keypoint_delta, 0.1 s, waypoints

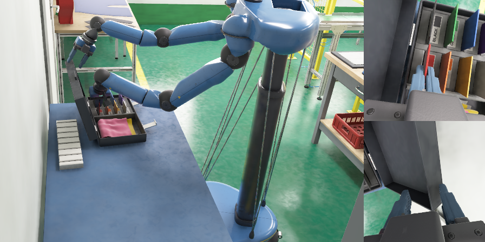R -459 845 1969, -49 86 -16, -82 -51 -27, 52. L -331 1009 1869, -17 87 47, 94 0 34, 6. Base. Camera 1102, 4 50 87, 100 -8 0

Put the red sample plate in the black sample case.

R500501500499499499500499499 L500507501495500499504500502 B500500500
